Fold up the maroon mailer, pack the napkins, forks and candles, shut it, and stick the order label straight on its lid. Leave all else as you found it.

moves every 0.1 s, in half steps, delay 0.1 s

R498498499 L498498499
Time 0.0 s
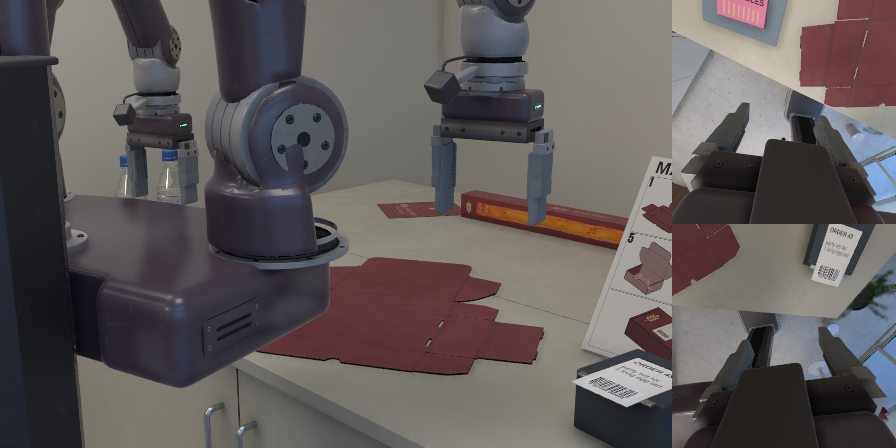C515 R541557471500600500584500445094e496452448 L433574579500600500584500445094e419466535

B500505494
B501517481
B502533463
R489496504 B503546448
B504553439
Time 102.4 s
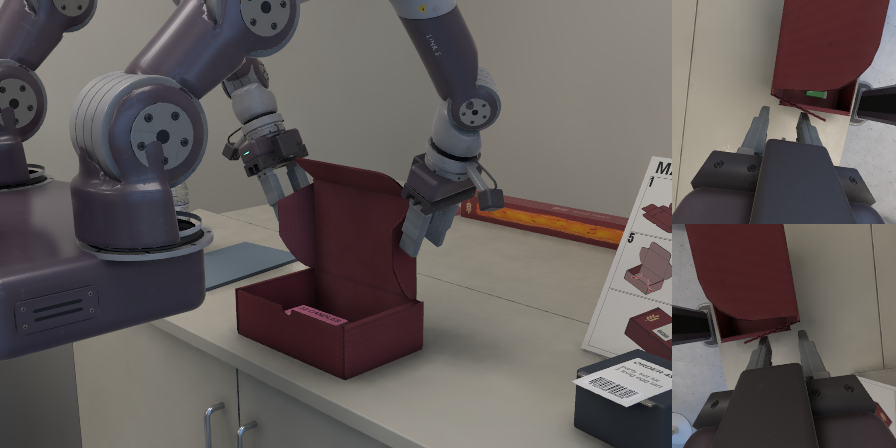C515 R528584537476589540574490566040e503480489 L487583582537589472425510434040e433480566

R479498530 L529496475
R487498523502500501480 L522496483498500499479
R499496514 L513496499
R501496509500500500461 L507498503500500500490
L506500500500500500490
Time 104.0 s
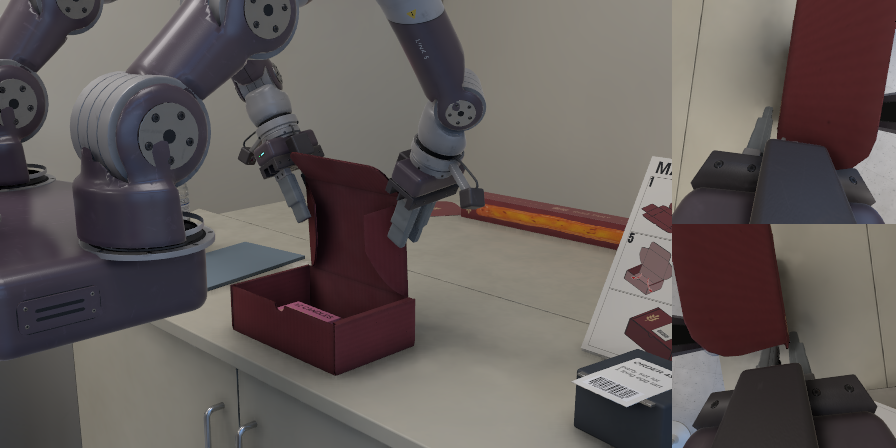C515 R524583543475588541575491565041e501479490 L490582582537588470424510436040e433480567

R546500454503506503500 L455428525503496508500
R568542469504508506500 L474402511509496514500
R572572497506506507500 L501398487513496520500
R560586522507504505500 L525410465514498523500
R532594539509504504500 L548434446514500523500
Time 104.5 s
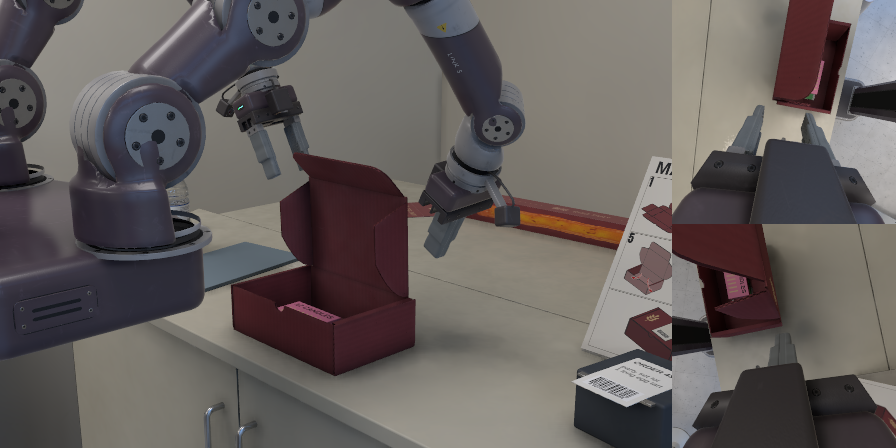C515 R538590537473585545578492562000e513493488 L484561584529593477426507434055e426467556

R503594546511504504500 L565462435513502522500
R472584553 L575498431508502518500
R454566557506502500500 L575520437502502512500
R465538540 L546520460
R483514515 L515508484500500500500
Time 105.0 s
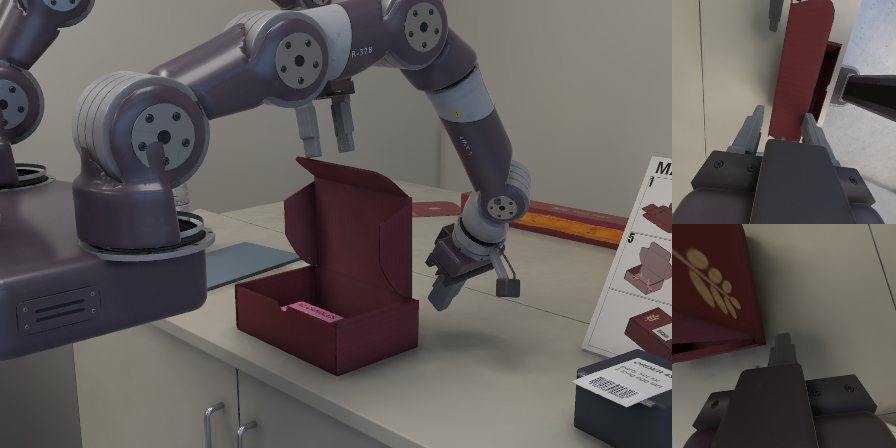C515 R535612550471581551579491560000e516510497 L502557568513598484424500435055e439471548

hold
hold
L498498499
hold
hold
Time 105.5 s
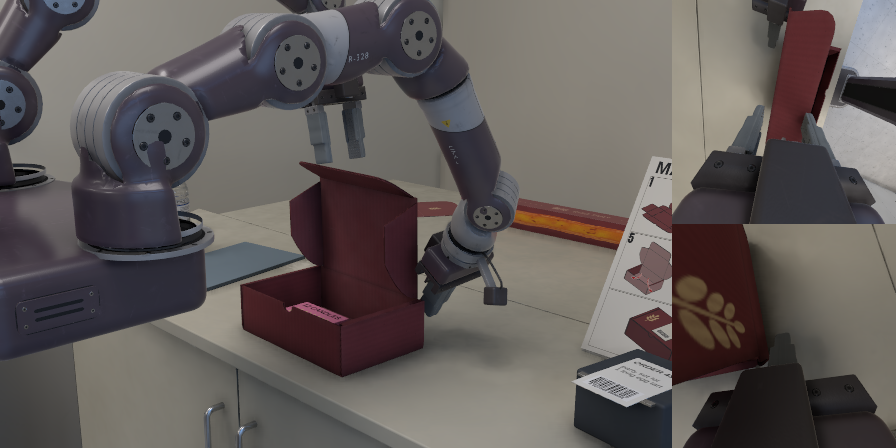C515 R534612550472581551580490560000e515510497 L502558567514598485424500435055e439471548

L497498501
hold
hold
hold
R500498489500504500500 L507518494500502500500
R502500479499506497500 L513538488500504500500
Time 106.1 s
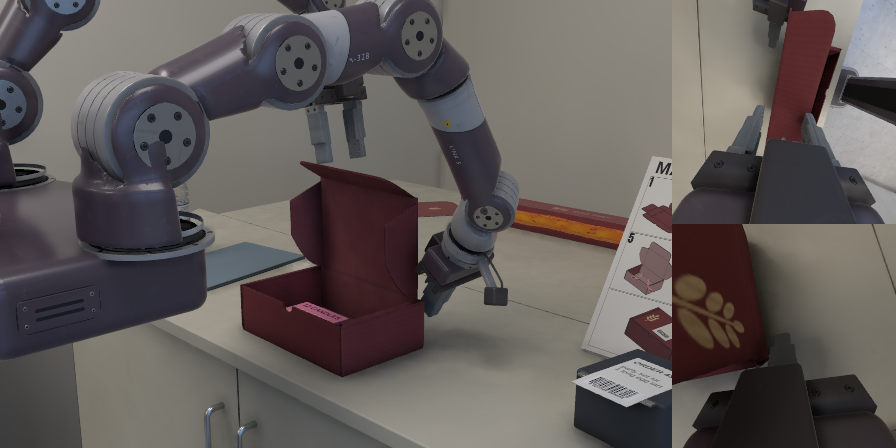C515 R535612550472581551580490559000e516510496 L502558567514598485424500435055e440472548

R497500480 L503548482500504500500
R493500486 L487546480500502500497
R490500494 L478538480
R491498496 L472534478500500500497
L461546469
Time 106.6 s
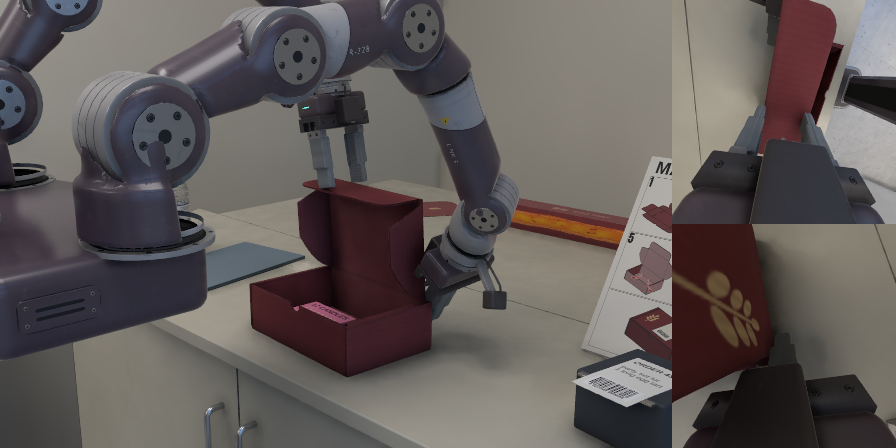C515 R534613547474582552581489557000e516508495 L502567564514598485423502437052e441473548

R495502502 L455558462496500505503
R493502508496500500500 L452572459497500503500e504504495
R503502503500500500500 L505502504500500500500
L524490520
hold
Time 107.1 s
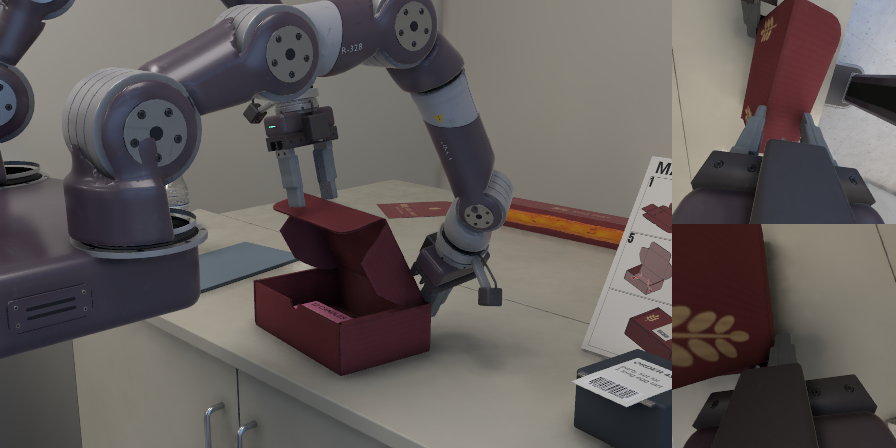C515 R534613546475582552581489557000e516508495 L496568559518598490424507436051e437469545

L497504497
hold
hold
L498502499497500501497
L500500500
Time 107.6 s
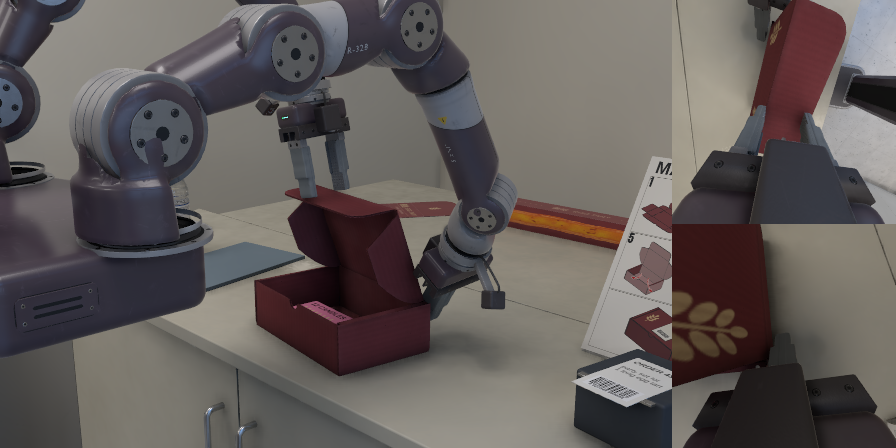C515 R534612547475582552581489557000e516508495 L496569560516598488423505436051e438469545

R504500495499506502500 L505502498497508501512
R507500488499520502500 L515506495494522504500
R509502484499522502500 L517510494493524506506
R507502483499512502500 L512508498
R504498489 L504512500
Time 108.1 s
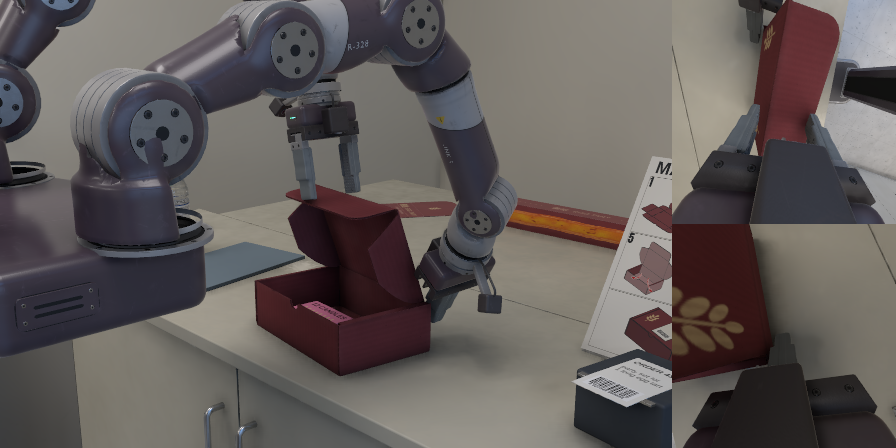C515 R536613545479582554587490549000e516507494 L499570559511598483416500445067e441473546

L504522501
R494498498 L502522501
R496500499
L500502500501500498497
L500500500
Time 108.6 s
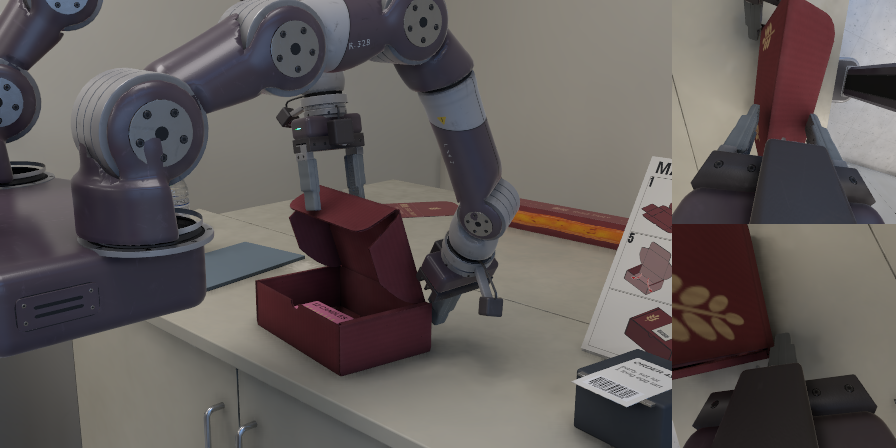C515 R536613543479582554587490548000e517507493 L500574559510598482416499446067e444476548

hold
hold
hold
R500498500 L495506496500500500489
L490514492501500498488
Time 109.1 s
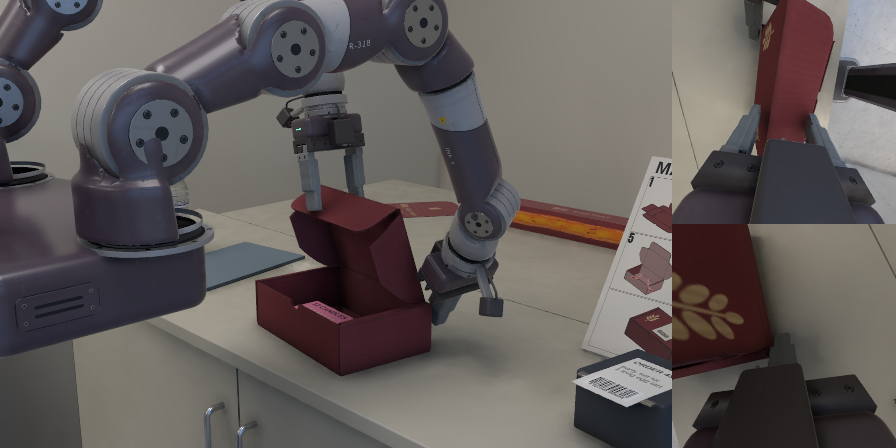C515 R536613543479582554587490548000e517507493 L500575559510598482416499446054e444476548

R499498504496500499500 L478524485501500496500
R491496512493500495500 L468532478503500493504
R478494528484498491500 L466542478506500490500
R466492542472496489500 L469548481507500488506
R458492550468496487500 L478548489507500488500
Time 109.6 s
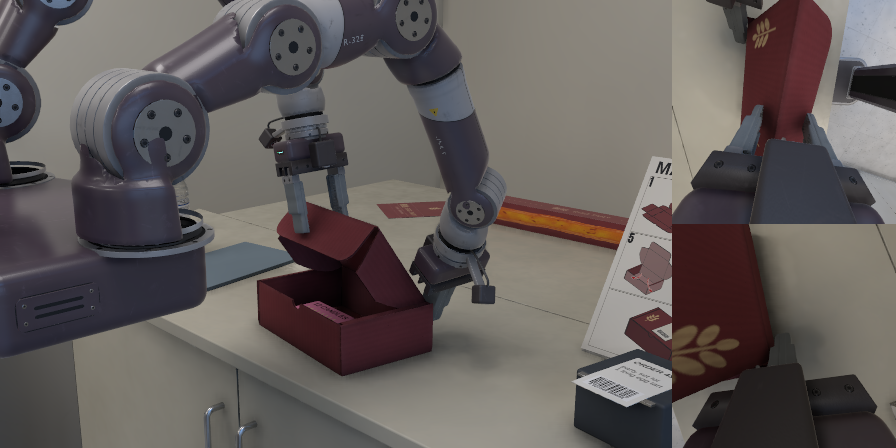C515 R533612549483588544586492550000e511504500 L493584555517597486416507446061e442475546

R458492550471498486500 L487544495506500490497
R473494530482500491500 L494528498505500493500
R489496511493500497500 L498510499
R496498499
hold
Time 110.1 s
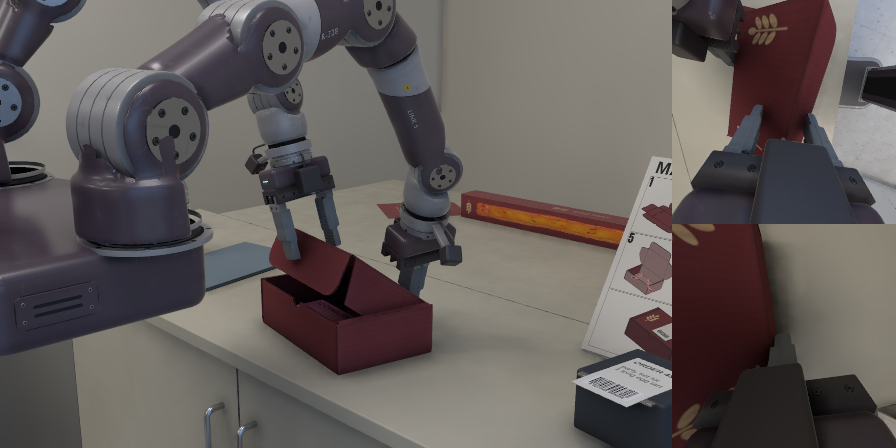C515 R528611556488594530585494552000e504502507 L492590554522597489416514447060e442477545

hold
hold
R491496516496506499500 L503504503501506498500
R483496532493510497500 L505510509501510496500
R480496535491508496500 L505516509502508494500
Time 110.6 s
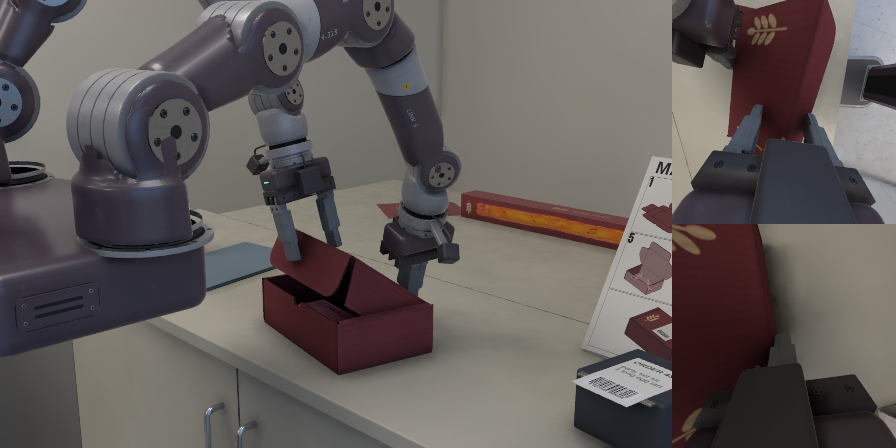C515 R527611558489595529586494550000e503502508 L492590554523597489415514449060e443477546

R481498527493504497500 L504522506
R486500514496500499500 L504524501
R490500503 L503524497
L498522495
L494518493499500502500
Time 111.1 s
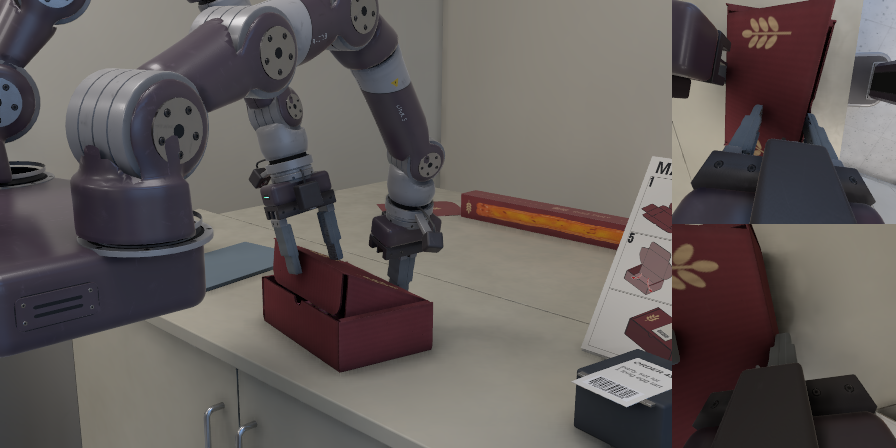C515 R525611563492596525587495548000e499504512 L492596555524597490414516451060e445482547

L488520491494502509500
L487520490490502513500
L487522490489500517500
L488522491489500517500
L490520494492500514500
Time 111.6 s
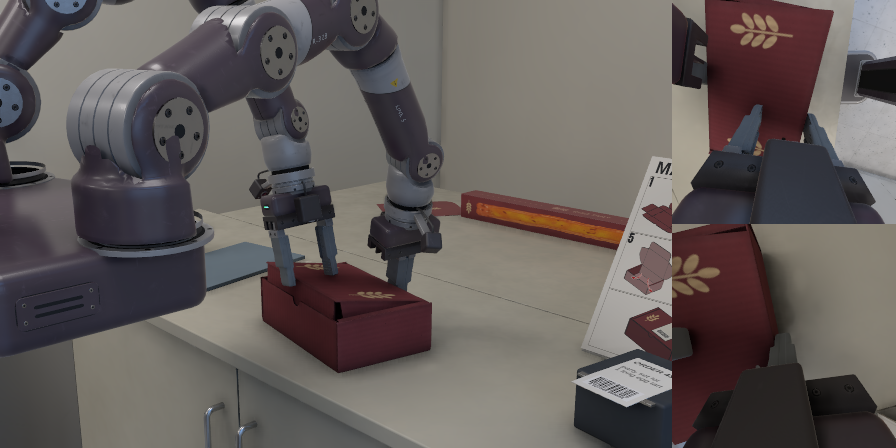C515 R524611563491596525587495548000e499503512 L490601554514598484413504451059e449486549

L493518495494500509500
L497514497
L497512497
hold
hold
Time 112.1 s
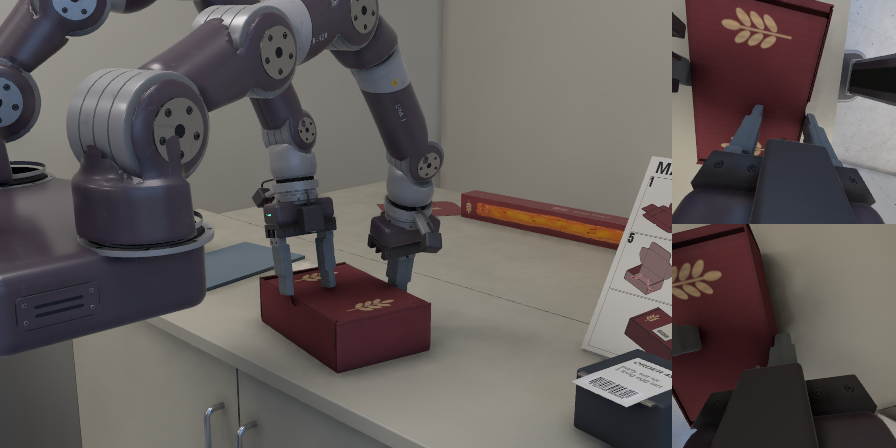C515 R524611563491596525587495548000e499503512 L489604553510598482413500451059e450488550

hold
R510470502 L496486499
R523440496499500497526 L496466505500500500460
R533426461501502492500 L494450536501498496460
R536430422501504486500 L485446569503498493460
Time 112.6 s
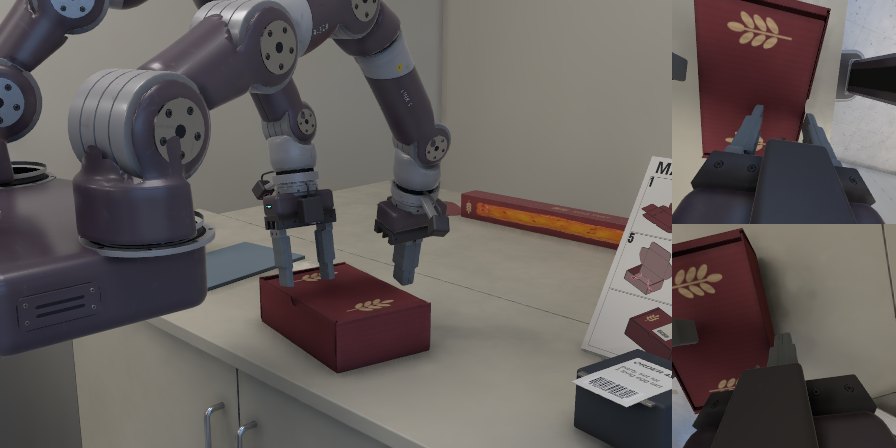C515 R529601560494597525588493548026e499496508 L489599556511598482413501450026e447484551

R538432401500504483500 L482444588506498490474
R536436394500504483500 L485446587506498490500
R536444389499504480500 L490466556
R531450385496502477500
R528452382494502476500 L500498500502500501500
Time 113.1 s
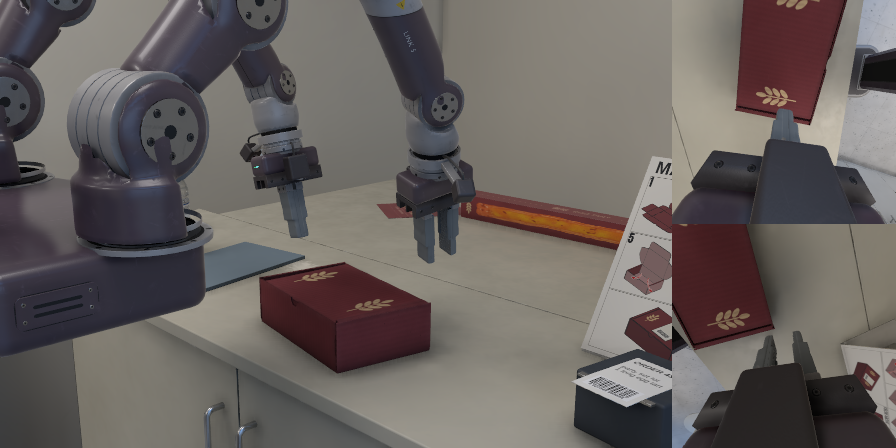C515 R538585533512596526586477545026e497475490 L486589573518597485414508449000e439479557

R526456387496502479500 L499498497
R515474426496502488500
hold
hold
hold
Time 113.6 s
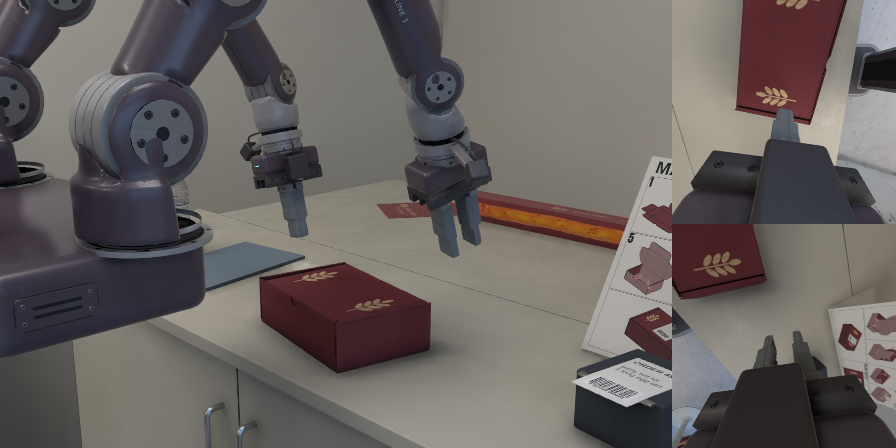C515 R541579518521595524584470544026e494468481 L486589573517597486414508449000e439479557

hold
hold
R496498494 L496496494
hold
L497498497
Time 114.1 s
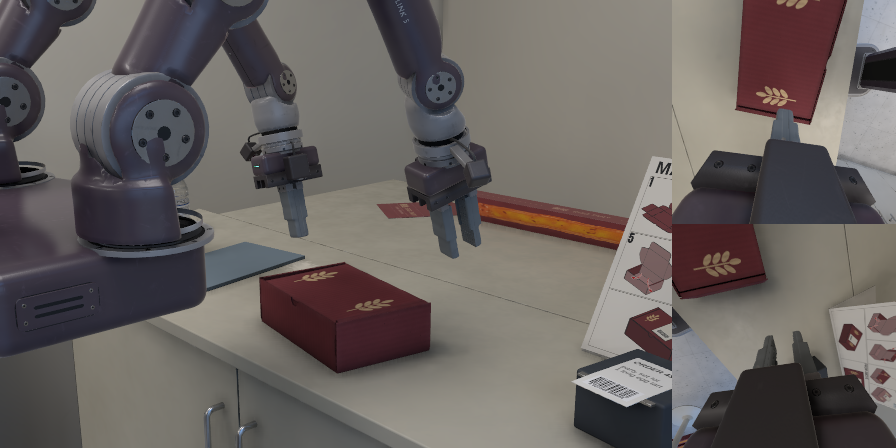C515 R541580517521595524584470544026e494468481 L486589572517597486414508449000e439479556

hold
hold
hold
B497502497
B488508487
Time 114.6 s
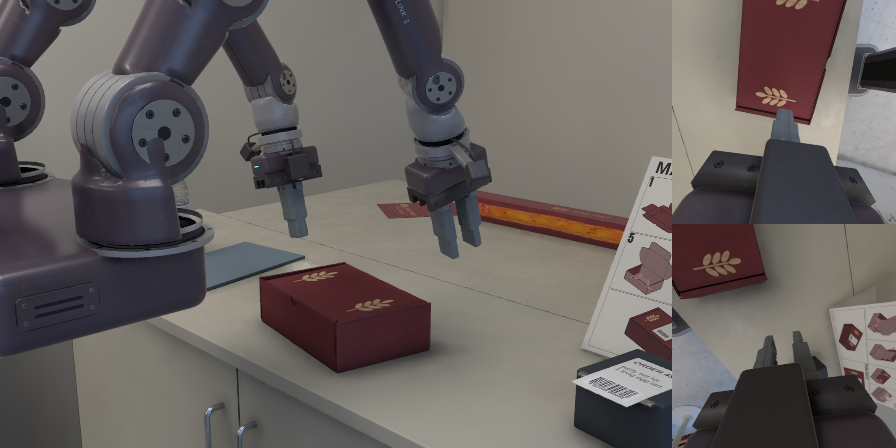C515 R541580517521595524584470544026e494468481 L486589572517597486414508449000e439479556

R494496498 B475517472
B464525459
B459529453
L487496500 B459529454
B465525460
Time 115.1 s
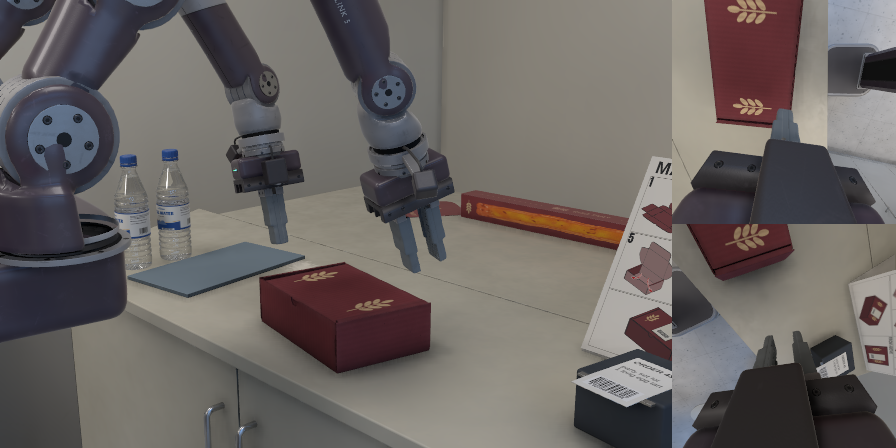C515 R522579496525595521590469532026e471467467 L475588559516597484408509462000e428478550

B476517473
B490507488
hold
hold
hold
